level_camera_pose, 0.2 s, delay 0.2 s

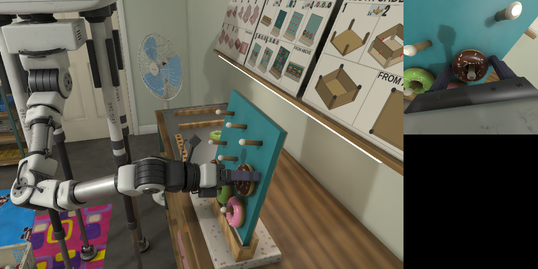R 94 411 593, 95 22 24, 33 -62 -71, 89. Base. Camera 1430, -1 44 90, 100 2 0
R524603398595522524533438429089 B500500500

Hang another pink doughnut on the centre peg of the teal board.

R511600396594524524534438429089
